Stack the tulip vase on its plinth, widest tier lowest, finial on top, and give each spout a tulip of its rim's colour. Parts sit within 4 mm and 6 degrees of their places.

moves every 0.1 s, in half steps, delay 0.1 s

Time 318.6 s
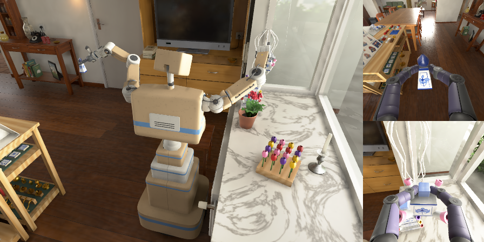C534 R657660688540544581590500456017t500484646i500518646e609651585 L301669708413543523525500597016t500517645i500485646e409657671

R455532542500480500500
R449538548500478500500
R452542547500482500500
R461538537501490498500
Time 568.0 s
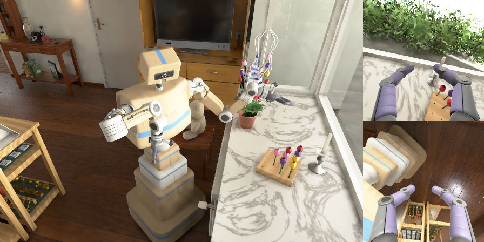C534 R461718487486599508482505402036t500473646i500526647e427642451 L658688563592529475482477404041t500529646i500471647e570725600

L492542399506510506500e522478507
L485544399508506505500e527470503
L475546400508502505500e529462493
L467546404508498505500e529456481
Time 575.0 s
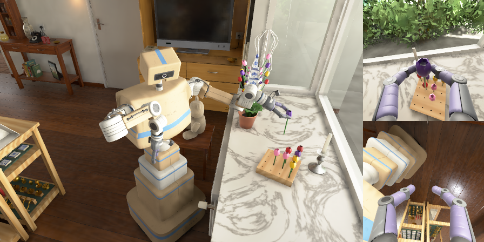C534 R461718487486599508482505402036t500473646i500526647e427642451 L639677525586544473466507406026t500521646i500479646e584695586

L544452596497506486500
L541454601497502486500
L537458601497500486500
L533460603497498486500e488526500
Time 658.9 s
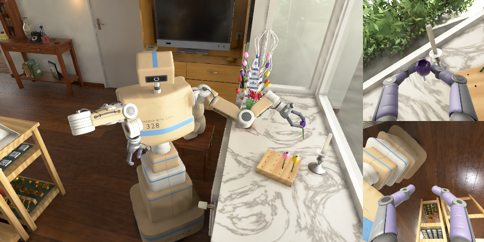C534 R435718484489599512451505413036t500473646i500526647e391642461 L677714553577545455439530427025t500521645i500479646e587696542

L526464563510462485500
L528458564513466484500
L528448566512470486500
L522438565508482488500
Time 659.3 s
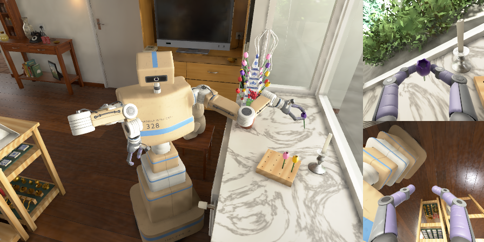C534 R435718484489599512451505413036t500473646i500526647e391642461 L683707566590539479463541417025t500521645i500479646e584687535

L512430565507492490500
L501430575507494493500
L494432585508488496500e528486545
L491438594510480499500e526484541
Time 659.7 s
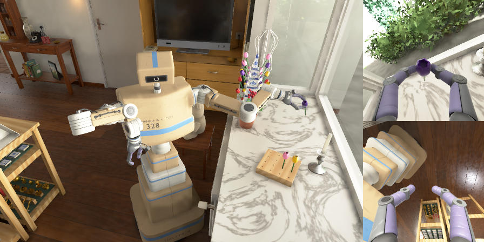C534 R435718484489599512451505413036t500473646i500526647e391642461 L687694581594534490474548416025t500521645i500479646e589683541

L488444595512476500500
L486446601511472502500e520478535
L483450602509468504500e516472534
L481452602508466505500e516474534
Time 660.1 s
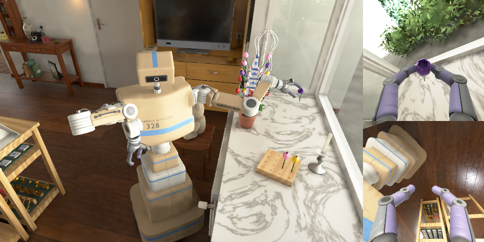C534 R435718484489599512451505413036t500473646i500526647e391642461 L685683602594534508488554417025t500521645i500479646e594680550

L478452603506464506500
L473456599503464507500
L470456600500462507500
L467460598496462507500
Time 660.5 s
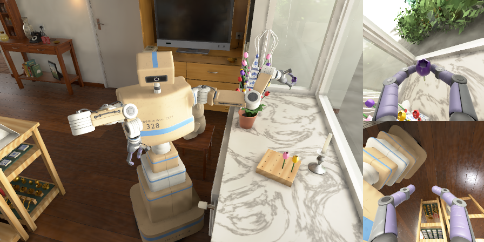C534 R435718484489599512451505413036t500473646i500526647e391642461 L681674624587538533506558418025t500521645i500479646e598674559

L465464594494462506500
L460468593492464504500
L457474594489462505500
L454486592488464504500
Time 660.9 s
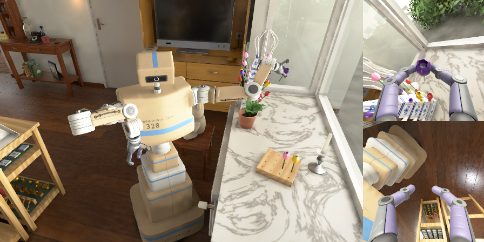C534 R435718484489599512451505413036t500473646i500526647e391642461 L674667644573544553525555420025t500521645i500479646e599666570

L453500589487466501500
L456516581490472501500
L461528570492478502500
L470532550496486499500
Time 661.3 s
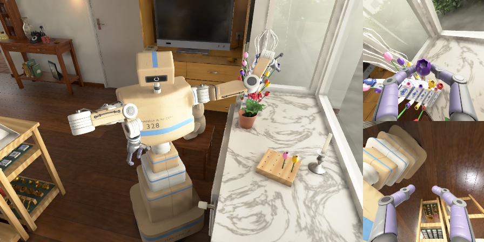C534 R435718484490599512451505413036t500473646i500526647e391643461 L664668663557551564543548424025t500521645i500479646e599660582

L479530532497494498500
L484524521
L488518514500498500500
L493508507
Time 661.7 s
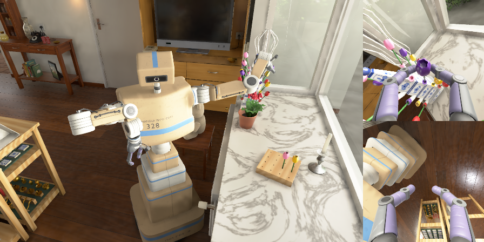C534 R435718484490599512451505413036t500473646i500526647e391643461 L660675671553552566548546425025t500521645i500479646e599663585

hold
hold
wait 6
L499498502
hold
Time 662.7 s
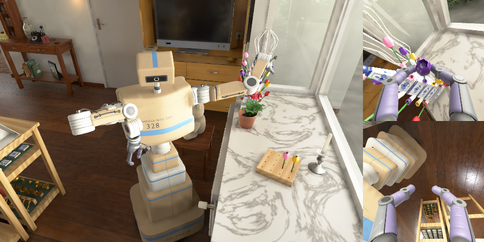C534 R435718484489599512451505413036t500473646i500526647e391643461 L659677672553552567548546426025t500521645i500479646e600664584

hold
hold
L496508507499500502500
L494520513
L493524514
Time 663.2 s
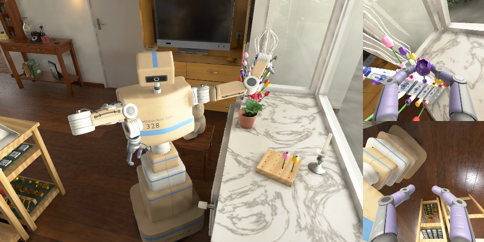C534 R435718484490599512451505413036t500473646i500526647e391643461 L659678673552553567548546426025t500521645i500479646e600665585

L490524515
L488524514
L488524514
L490522512
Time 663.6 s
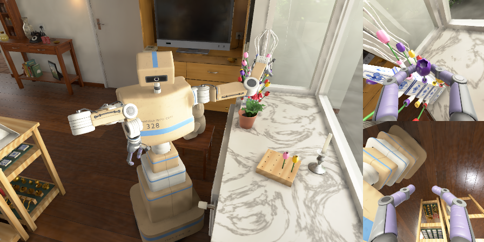C534 R435718484490599512451505413036t500473646i500526647e391643461 L658684676552553567548546426025t500521645i500479646e600667585

L492520512
L493512507
hold
hold
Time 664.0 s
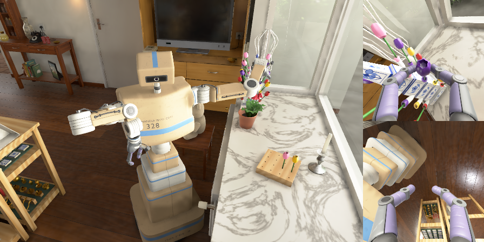C534 R435718484490599512451505413036t500473646i500526647e391643461 L657688678552553567548547426025t500521645i500479646e600669585

hold
L498498503
hold
Lt500495498i500508498
Lt500501500i500501500
Lt500502500i500498500
Lt500504500i500496500
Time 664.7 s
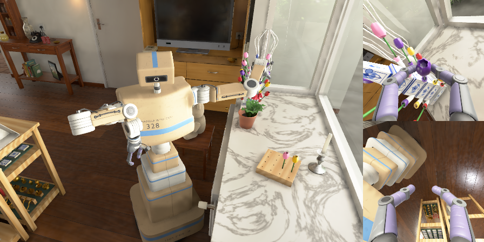C534 R435718484489599512451505413036t500473646i500526647e391642461 L657688678552553567548547426027t500522645i500479646e600669585

Lt500506500i500493500
Lt500506500
hold
hold
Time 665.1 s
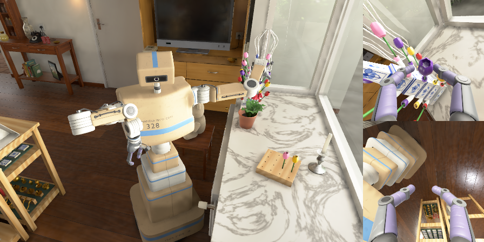C534 R435718484489599512451505413036t500473646i500526647e391643461 L657688678552553567548546426040t500529646i500473646e600669585

hold
hold
hold
hold
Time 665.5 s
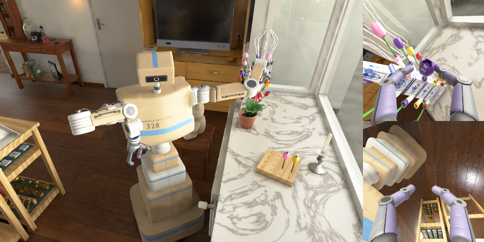C534 R435718484489599512451505413036t500473646i500526647e391643461 L657688678552553567548547426042t500530646i500471646e600669585

hold
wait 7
L493478488
L489460473
L488454463
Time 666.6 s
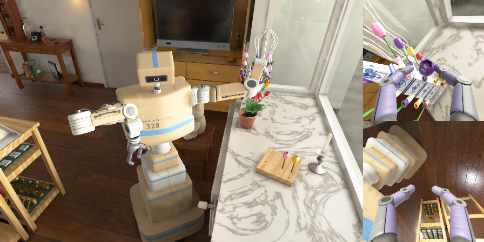C534 R435718484489599512451505413036t500473646i500526647e391643461 L656687677552553567548547426042t500530646i500471646e600669584

L493456460500502500500
L499464447499508497500
L505470431499516494500
L512480412499524490500e495494432
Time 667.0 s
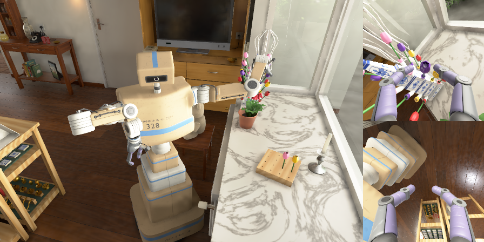C534 R435718484489599512451505413036t500473646i500526647e391643461 L655679667554553566546546425042t500530646i500471646e600667579

L519488402499528490500e490486424
L522494394498530489500e483476417
L519500395497530491500e481480427
L516504396494530491500e478480435
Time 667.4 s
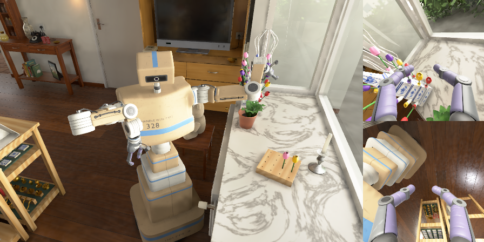C534 R435718484489599512451505413036t500473646i500526647e391642460 L660676647569548553534543416042t500530646i500471646e598664564

L514508395494532491500e474480437
L512510395493532493500e471472442
L509514396492530495500e471474450
L506516396491530496500e467470452
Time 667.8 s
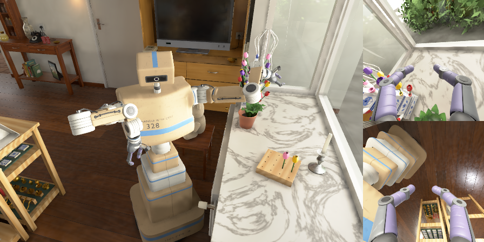C534 R435718484489599512451505413036t500473646i500526647e391642461 L664678623582545534517538409042t500530646i500471646e593659550

L503520394491530496500e467466459
L499522396491530499500e466466464
L496524397490528501500e468470469
L493528397490528501500e468464476
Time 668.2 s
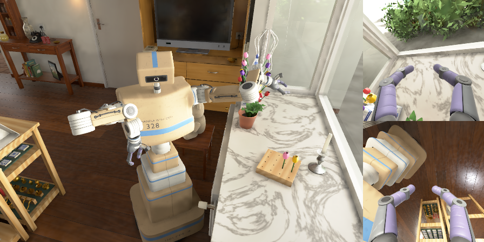C534 R435718484489599512451505413036t500473646i500526647e391642461 L665683600589544513498532405042t500530646i500471646e586653541

L489530400489528502500e472468481
L484534401488528504500e474470485
L481538401489528505500e476474489
L476538405489526505500e478474493
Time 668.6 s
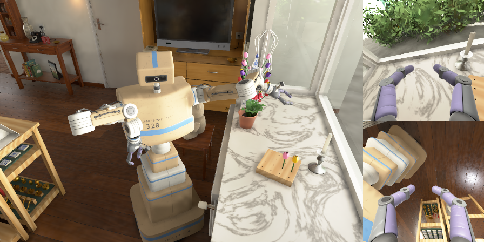C534 R435718484489599512451505413036t500473646i500526647e391642461 L664690578589545492479525406042t500530646i500471646e580646537

L472540405490526508500e482478495
L467542409490524508500e487492491
L466546410492524509500e488494492
L463546414491522511500e487490494
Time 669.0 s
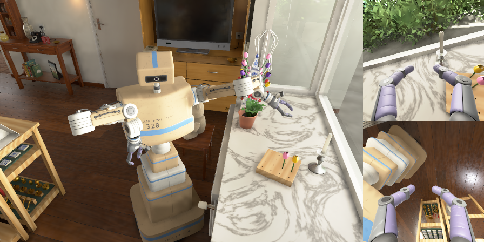C534 R435718484489599512451505413036t500473646i500526647e391642461 L658700557583548473461517410042t500530646i500471646e576642535

L459546409492522512500e487500487
L456546411492520512500
L455546415494518513500
L453548414494518513500
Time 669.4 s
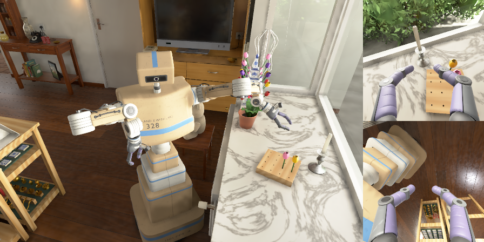C534 R435718484490599511451505413036t500473646i500526647e391642461 L650710537575552458447509416042t500530646i500471646e573642532

L457546419495516511500
L464548431498512511500
L473546446500508507500
L486538467499506504500
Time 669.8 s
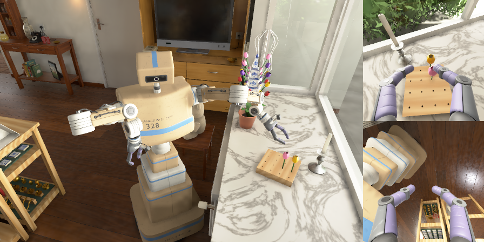C534 R435718484489599512451505413036t500473646i500526647e392642461 L642721520565556449437502422042t500530646i500471646e568648524

L495530482
L500516493
hold
hold
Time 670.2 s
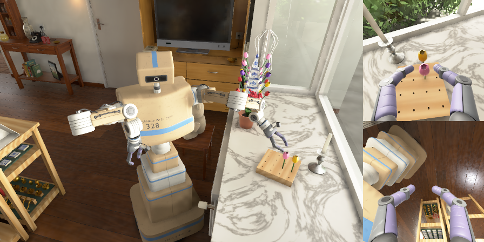C534 R435718484490599512451505413036t500473646i500526647e391642461 L640729515562558447435500424042t500530646i500471646e566654521

L498496503
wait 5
L498496503
hold
hold
hold
L502516497500498500500
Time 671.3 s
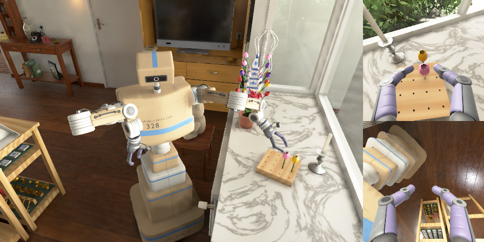C534 R435718484490599512451505413036t500473646i500526647e391642461 L640729515562558447435500424042t500530646i500471646e567654521

L507536493499496502500
L508542491
L507538493500498500500
L506532494
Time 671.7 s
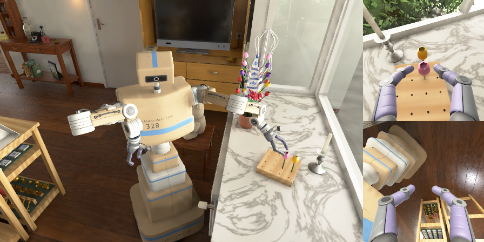C534 R435718484490599512451505413036t500473646i500526647e391642461 L642735513563558448437499423042t500530646i500471646e566659520

L505524496
L503514499
hold
hold
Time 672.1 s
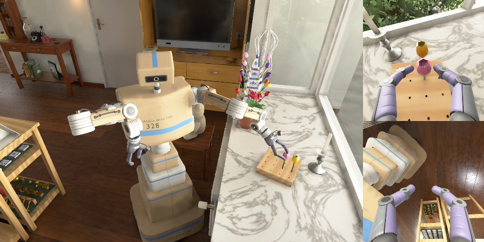C534 R435718484490599512451505413036t500473646i500526647e391642461 L643741512563558448437499422042t500530646i500471646e567664519

hold
Lt500496500i500504500
hold
Li500504500
Lt500496500i500504500
